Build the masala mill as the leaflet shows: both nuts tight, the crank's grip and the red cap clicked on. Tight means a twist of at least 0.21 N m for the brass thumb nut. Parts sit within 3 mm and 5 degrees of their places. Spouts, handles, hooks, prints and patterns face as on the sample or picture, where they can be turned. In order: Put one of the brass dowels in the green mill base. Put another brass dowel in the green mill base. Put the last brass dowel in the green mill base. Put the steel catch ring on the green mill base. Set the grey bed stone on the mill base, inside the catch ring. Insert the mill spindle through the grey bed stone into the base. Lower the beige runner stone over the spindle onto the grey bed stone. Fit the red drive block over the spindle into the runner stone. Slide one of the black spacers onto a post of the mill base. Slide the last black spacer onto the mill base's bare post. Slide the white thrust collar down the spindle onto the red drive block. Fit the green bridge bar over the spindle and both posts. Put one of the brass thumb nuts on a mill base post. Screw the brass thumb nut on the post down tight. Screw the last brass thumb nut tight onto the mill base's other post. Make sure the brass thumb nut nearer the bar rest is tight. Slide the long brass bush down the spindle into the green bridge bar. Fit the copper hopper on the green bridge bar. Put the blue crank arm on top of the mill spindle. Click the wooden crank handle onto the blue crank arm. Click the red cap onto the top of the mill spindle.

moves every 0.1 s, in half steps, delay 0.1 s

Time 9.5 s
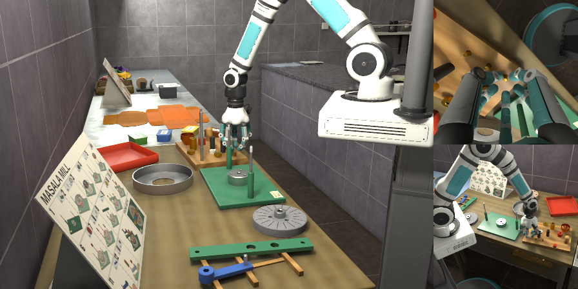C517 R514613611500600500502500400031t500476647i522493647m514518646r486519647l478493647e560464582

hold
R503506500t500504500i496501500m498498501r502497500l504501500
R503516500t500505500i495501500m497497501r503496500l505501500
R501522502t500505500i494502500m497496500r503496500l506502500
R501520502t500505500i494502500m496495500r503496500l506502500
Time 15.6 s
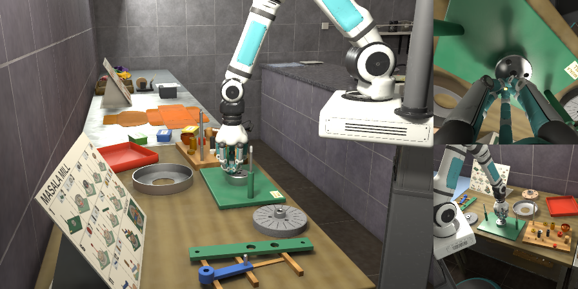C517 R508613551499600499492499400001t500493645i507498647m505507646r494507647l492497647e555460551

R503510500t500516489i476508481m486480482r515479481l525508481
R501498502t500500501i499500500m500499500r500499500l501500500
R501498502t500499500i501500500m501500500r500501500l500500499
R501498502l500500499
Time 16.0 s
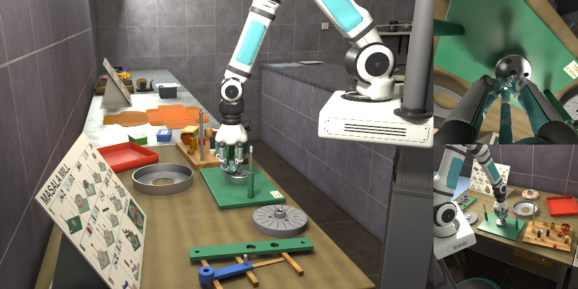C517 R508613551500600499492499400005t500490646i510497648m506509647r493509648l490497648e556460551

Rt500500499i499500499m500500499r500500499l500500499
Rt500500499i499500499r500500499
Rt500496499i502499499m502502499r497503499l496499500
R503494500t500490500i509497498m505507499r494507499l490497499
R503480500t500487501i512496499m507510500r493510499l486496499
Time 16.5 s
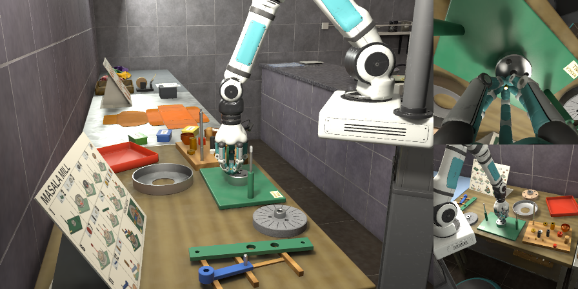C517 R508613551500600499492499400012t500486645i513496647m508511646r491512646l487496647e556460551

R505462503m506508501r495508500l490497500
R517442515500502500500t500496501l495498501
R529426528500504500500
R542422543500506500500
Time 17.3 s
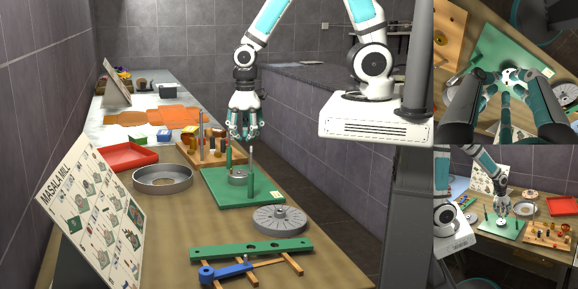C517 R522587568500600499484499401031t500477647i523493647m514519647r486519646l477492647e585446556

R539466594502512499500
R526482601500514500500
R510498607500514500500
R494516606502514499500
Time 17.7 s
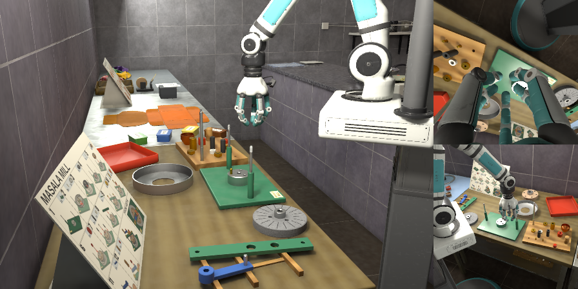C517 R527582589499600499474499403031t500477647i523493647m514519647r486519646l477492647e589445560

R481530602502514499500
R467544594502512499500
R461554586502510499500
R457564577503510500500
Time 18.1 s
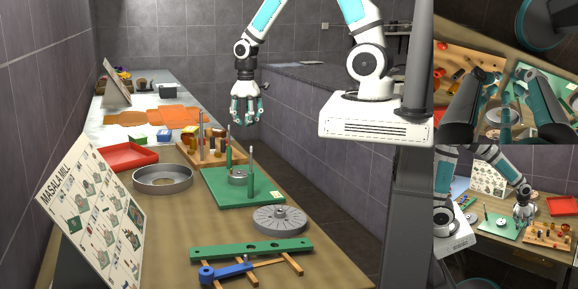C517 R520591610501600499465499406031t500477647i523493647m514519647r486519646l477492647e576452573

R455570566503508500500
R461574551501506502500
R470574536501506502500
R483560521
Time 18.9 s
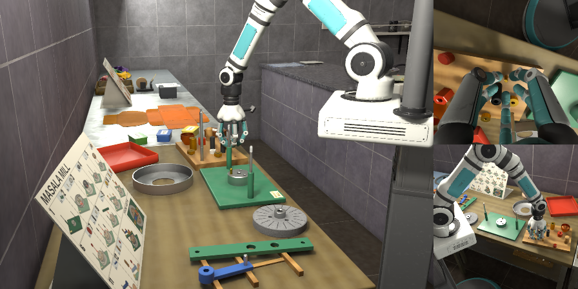C517 R511613622500600500460500408031t500477647i523493647m514519647r486519646l477492647e559468588

hold
hold
hold
R502506499500502500500t500504500i496501500m498497500r502498500l504501500
R500512497500504500500t500505500i495501500m497496500r502496500l505502500
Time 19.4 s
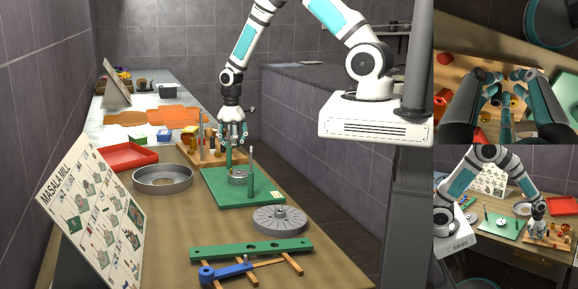C517 R511614622500600500459500409030t500478647i522493647m513519647r486519646l478493647e558468588

R499518498501504502500t500505500m497496500r502496500l505502500
R499518498501504502500t500505500i495502500m497495500r503496500l506502500
R502514499t500505500i495502500m497495500r503496500l506502500
R502510499t500505500i495502500m497495500r503496500l506502499
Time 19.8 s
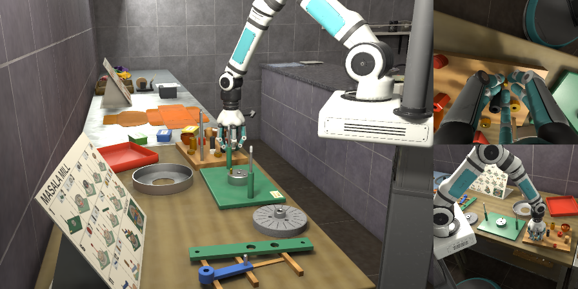C517 R510618622500600500457500410018t500484647i517495647m510513647r489515647l484495647e556470589

Rt500505500i494502500m496495500r503496500l506502499
Rt500505500i494502500m496495500r503496500l506502500
Rt500505500i494502500m496495500r503496500l505502500
Rt500506500i493502499m496494501r503495500l506502500
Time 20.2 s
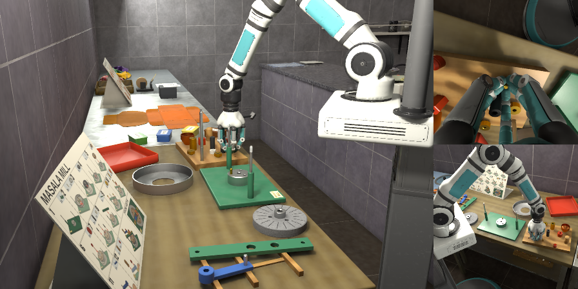C517 R510619622500600500457500410008t500489648i512496648m507509648r492512647l489496648e556471589

Rt500502499i491503501r504494499l508503501
R503500500i494502501m499498497r504493499l503501498
Ri498501497r506491500
Rt500518490i476508482m484479484r513481485l524509483
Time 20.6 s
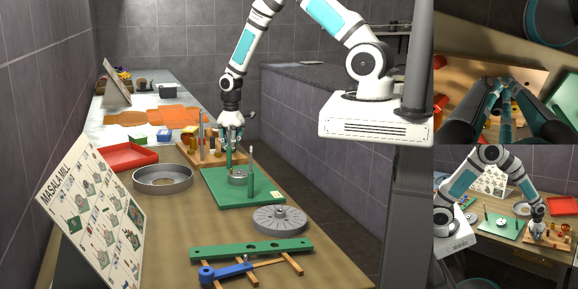C517 R511618622500600500457500410006t500489648i508497651m506508648r494510650l489495650e556471589

R500498500t500529480i462512463m476467469r521469466l540515465
R503484500t500535472i454515449m471461456r525463449l547517452
R503460500t500531475i458514456m473464459r522465457l544516457
R505434496m474463459
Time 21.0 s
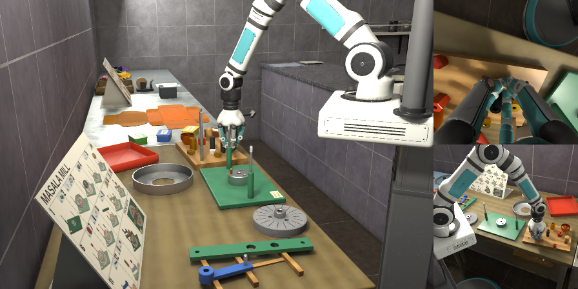C517 R510615622500600500457500410001t500493646i507499648m505506648r497510648l492496649e558468588

R510418484t500525482i464511467m477469469r517468469l538514467
R521414466i465510469m478470471r516469471l536514469
R531420445500502500500t500526481i463512466m477468468r517467468l538515466
R535430432499504498500t500529478i460513461m475465462r519465463l542516460
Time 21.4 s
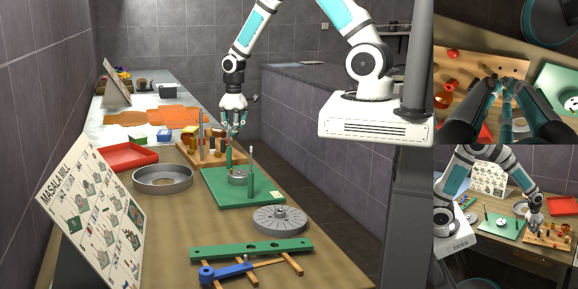C517 R514597615499600501456500410001t500493647i507498649m505507649r497510648l491496649e569456578

R535442422499504498500t500532474i457513454m473462456r521463457l544517454
R532454414t500533473i456514452m472461454r521462455l545518452
R530462408498504501500
R526472403i457514453r521461454
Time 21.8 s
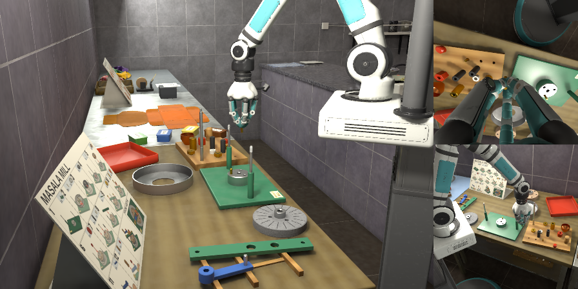C517 R521587597499600501454500411001t500493646i506498648m505506649r497510648l492496649e582448565

R519484401499504498500
R511494397499504498500
R504504398497504500500
R497514398497504500500
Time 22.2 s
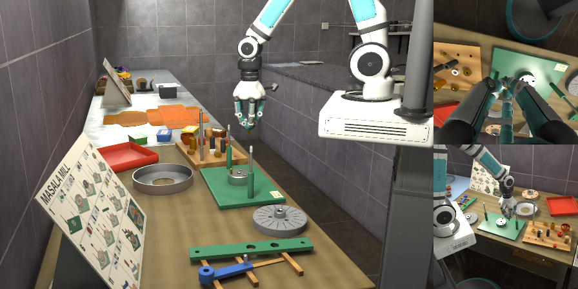C517 R524585574500600501451500413001t500493646i507499648m505507649r497510648l492496649e588445557

R490528403498504501500
R484540408498504501500i456513452m472461453r520460454
R481550418
R482560435497502500500
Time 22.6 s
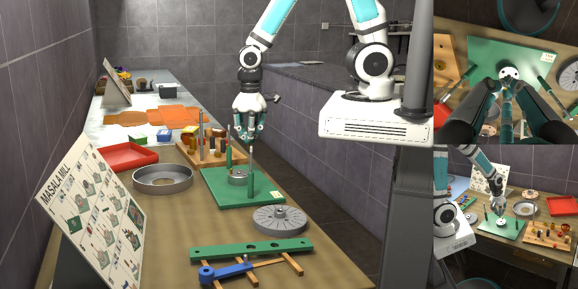C517 R521593554500600501449500414001t500493646i507499648m505507649r497510648l492496649e580447552

R485560456
R491546476498502501500
R497530490
R502516499t501531474i458513455m473462455r519460456l543519455
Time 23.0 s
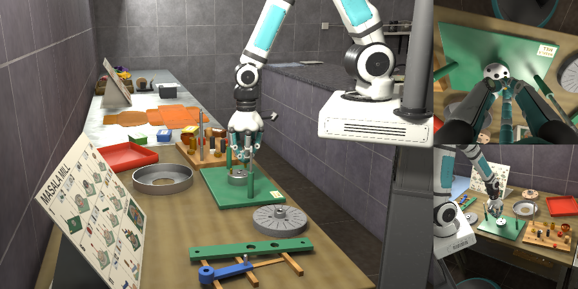C517 R519603548500600500448500415001t500493646i506499648m504507649r496510648l492496649e569452549

R501508502t501526480i463512465m477467466r515464465l538517465
Rt501524483i466511470m479468471r513466470l535516470
Rm479469470r513466469
Rm479468469r514466469l536517468
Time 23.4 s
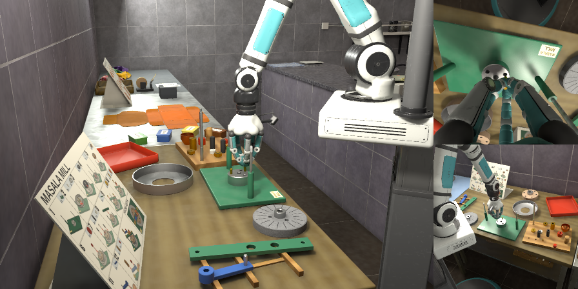C517 R519605548500600500448500415001t500493647i506499648m504508649r495509648l491496649e568452549

hold
R504500502
R504506502500500503500
R504510502499500506500
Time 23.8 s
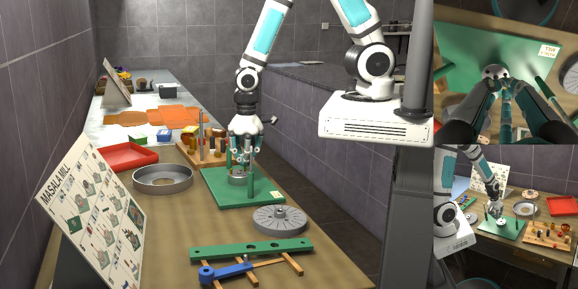C517 R519605548499600500448499415001t500493647i506499648m504507649r494509648l491496649e567453550

R504512502499500506500
R502512503
R504514502500500503500t500525482m481467470l536519468
R503514500
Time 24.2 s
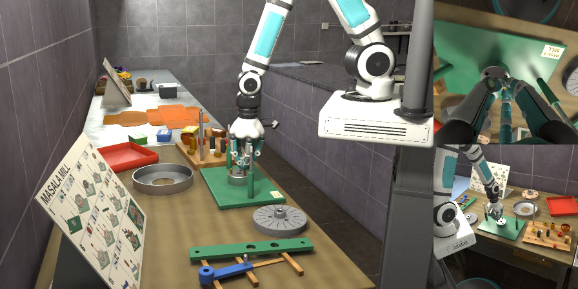C517 R519608548496600499448497415001t500493647i506499648m503507649r494509648l491496649e565454550

R503514500
R503512500t500528479i462511465m479464465r517463464l539520462
R504510502t500530476i459512459m477461459r519461459l543521456
Rt500533472i457512453m476459453r521460453l545522450
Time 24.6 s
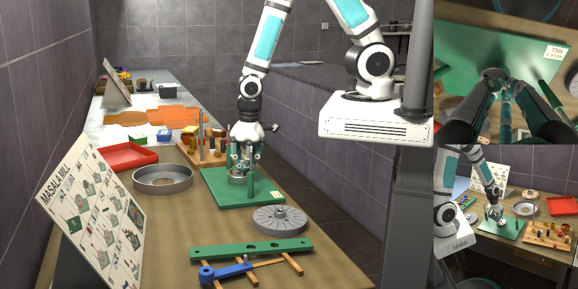C517 R519610548495600499448497415001t500493647i507500648m503508649r494509648l491496649e563455550

Rm476459454l544521452
hold
Rr521460454
R503510500500500497500
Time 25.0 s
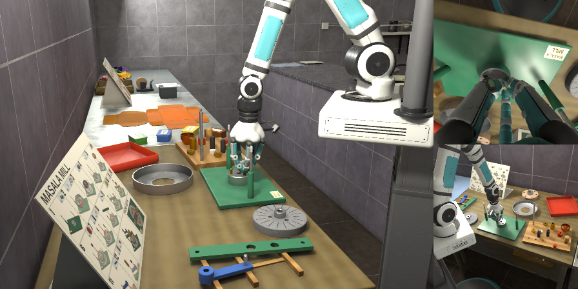C517 R519611548495600499448497415001t500493646i506500647m503507649r494509648l491496649e563455550

R503514500501500494500
R503516500501500492500i458512454l544522452
R503516500
R506516501
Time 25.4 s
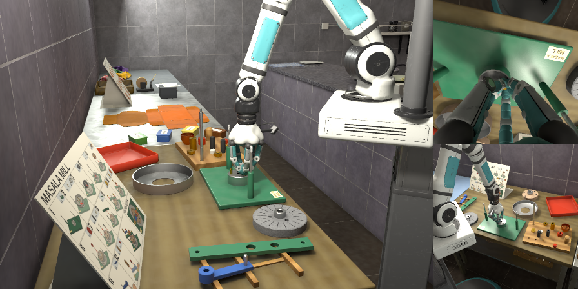C517 R519613548499600500448500415001t500493646i506501647m503508649r494509648l491496649e560457549

R508516501i457511454m474460452r526464455l546516451
R508522501
R508526501
R508526501499500496500
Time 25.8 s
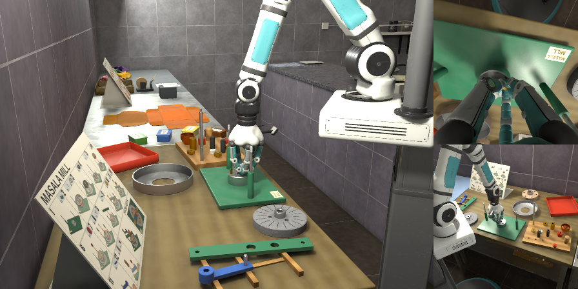C517 R519613548498600500448499415001t500493646i506501647m503508649r495509648l492494649e560457549

Rr525463455l545519451
hold
hold
R506512501t500521485i470508476m482472475r518474476l532513475
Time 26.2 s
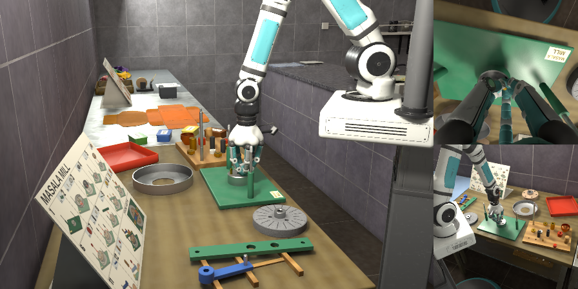C517 R519613548499600500448499414001t500493646i506500647m502508649r495509648l492495649e560457549

R503500500t500504498i494502497m497494497r504495497l506502497
R501498502t500499500i501499499m501500499r501500500l500500499
Rm501501499r500500499l499500499
Rt500500499i500500498m500500498r500500499
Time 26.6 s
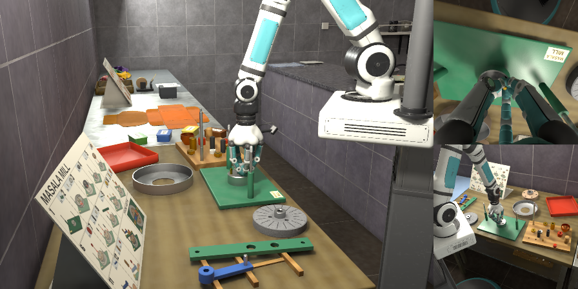C517 R519613548500600500448500414006t500491647i509499648m504511649r493512649l489494650e560457549

Rt500499499i501500498m501500498l499500498
R501498502t500495500i504498499m504502498r498502499l497500498
R501492502t500492500i507496499m506503498r496504498l495500498
R505480503t500489500i509495500m507505499r495506499l493500498
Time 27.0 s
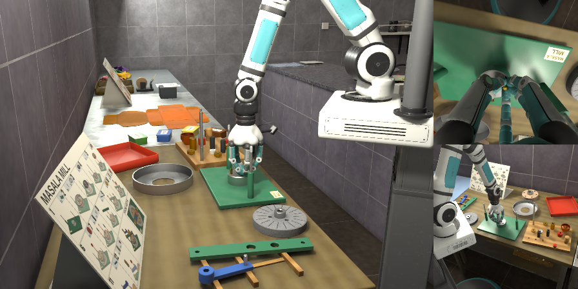C517 R519612548500600500448500415013t500487646i512498646m507513647r491513647l486494648e561457549

R510464510t500489500i510495500m507507499r494507499l492499499
R523448530t500493500r496505500
R538440552500498500500r498502500
R548444571
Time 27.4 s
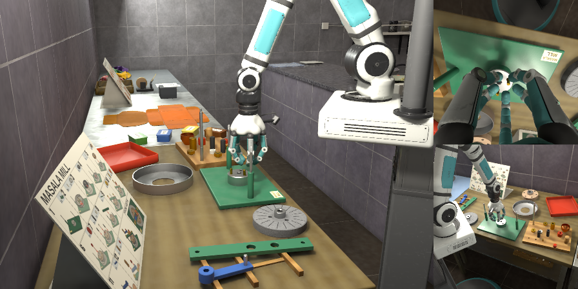C517 R523602554500600500449500414030t500477646i521493646m513519646r486519647l479493647e572450552

R551452584500498500500
R546462594500496500500
R541472600502496499500
R530482606502496499500
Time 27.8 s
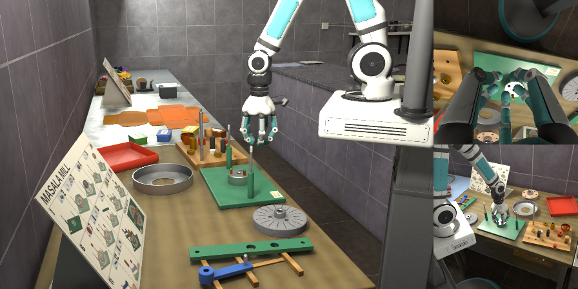C517 R532593574500600499451499413031t500477646i522493646m514519646r486519647l478493647e586446558

R518488610502496499500
R504494612502496499500
R489500613
R474506609502496499500
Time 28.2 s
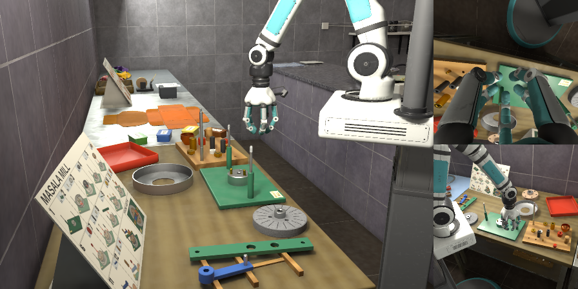C517 R533592597500600499453499412031t500477646i522493646m514519646r486519647l478493647e584447566

R460510605
R450518598503496500500
R442524591503496500500
R436534581
